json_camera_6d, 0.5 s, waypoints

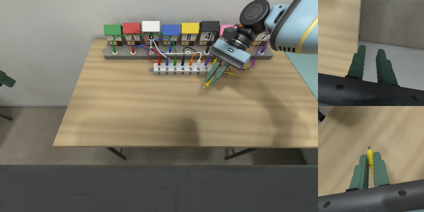R 182 -91 474, -47 78 42, -70 -62 36, 10. L -393 -62 335, 0 43 90, -100 -7 4, 20. Base. Head 0 60. Camera 446, 0 -50 -87
{"right": {"position": [0.182, -0.091, 0.474], "rotation": [-0.534, 0.125, -0.836, -0.703, -0.615, 0.356], "gripper": 0.010}, "left": {"position": [-0.393, -0.062, 0.335], "rotation": [-0.079, 0.901, -0.426, -0.997, -0.069, 0.037], "gripper": 0.020}, "base": [0.000, 0.000, 0.000], "head": [0.001, 1.052]}

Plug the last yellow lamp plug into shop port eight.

{"right": {"position": [0.170, -0.166, 0.482], "rotation": [-0.475, 0.628, -0.616, -0.874, -0.420, 0.245], "gripper": 0.000}, "left": {"position": [-0.392, -0.062, 0.336], "rotation": [-0.079, 0.901, -0.426, -0.997, -0.070, 0.038], "gripper": 0.020}, "base": [0.000, 0.000, 0.000], "head": [-0.002, 1.051]}
